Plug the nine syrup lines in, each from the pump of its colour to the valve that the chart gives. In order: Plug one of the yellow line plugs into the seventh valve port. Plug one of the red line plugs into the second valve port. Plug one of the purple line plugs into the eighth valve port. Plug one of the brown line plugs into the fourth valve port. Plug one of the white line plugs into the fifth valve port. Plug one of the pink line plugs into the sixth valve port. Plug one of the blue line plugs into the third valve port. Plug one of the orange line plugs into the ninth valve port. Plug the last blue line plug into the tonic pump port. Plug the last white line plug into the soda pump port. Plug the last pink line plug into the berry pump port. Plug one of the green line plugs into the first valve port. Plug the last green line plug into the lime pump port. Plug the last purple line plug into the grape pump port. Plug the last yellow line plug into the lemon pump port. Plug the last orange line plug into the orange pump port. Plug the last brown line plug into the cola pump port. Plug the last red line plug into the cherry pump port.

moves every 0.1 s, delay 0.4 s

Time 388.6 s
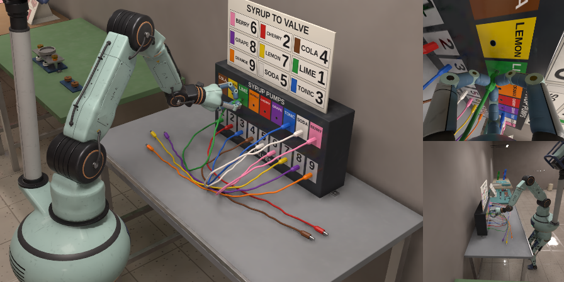C532 R521725684584534542551422462012t500485631i511506632m487508631e444633612

R501500501
hold
R502500502
R503500503
R504500503i497498498m508491494
R505500503t500508495i496497497m509490492
R505500504t500509495i495497496m510489492
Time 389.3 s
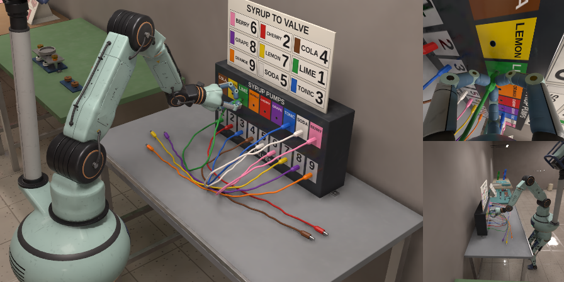C532 R522725684584535542551422462012t500485631i511506632m487508631e444633612

hold
Rt500508495m509489492
R502500501
hold
Rt500506497i497498498m508493495
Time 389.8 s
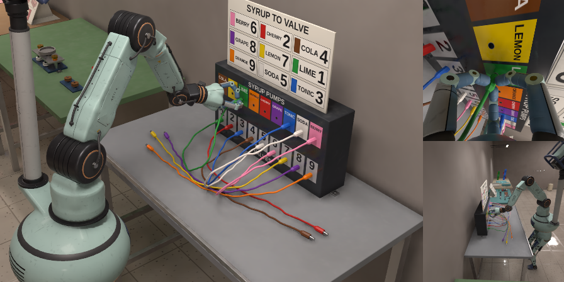C532 R523725685584535542551422462012t500485631i510505631m487507631e445634613

R500499500t500502499i499499499m503497498
R499499499t500499500i501501500m499500500
Rt500497500i503502500m497501500
R500500500501500500500t500495500i505503501m496502500
R500500499506499501500t500493501i508505501m494503500
R500501498512498503500t500495501
R500501498515497503500t500498501i505503501m497502501
